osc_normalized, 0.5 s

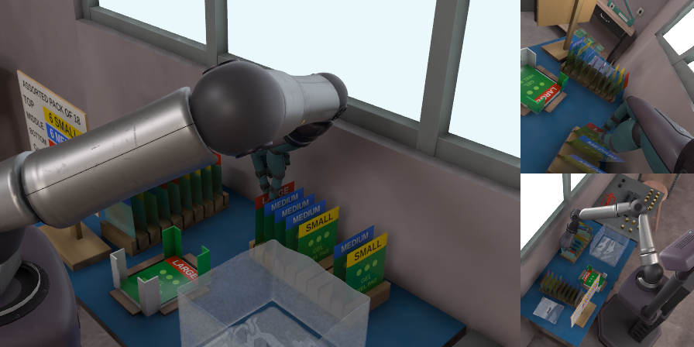R 549 145 134, 1 -3 -100, -21 98 -4, 0, tips 15 37 125, 17 51 125, 6 44 69, -10 41 61, -21 39 55. Base. Camera 51 -711 707, 43 77 -48, 87 -49 1

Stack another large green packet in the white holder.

[-0.090, 0.044, 0.474, -0.064, 0.050, -0.174, 1.00, 0.000, 0.000, 0.000, 0.000, 0.000, 0.000, 0.000, 0.000, -0.018, 0.001, 0.005, -0.018, -0.002, 0.008, -0.012, 0.000, 0.000, 0.000]
